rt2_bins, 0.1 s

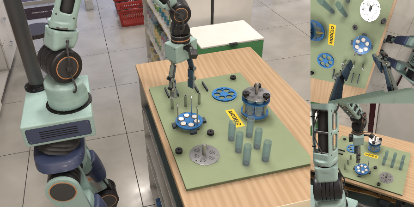R 422 23 152, 1 0 -100, -88 -48 -1, 75. Base. Camera 148 -1032 832, 13 82 -56, 98 -20 -7

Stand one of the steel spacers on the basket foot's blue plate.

0 124 142 121 128 128 128 150 128 128 128
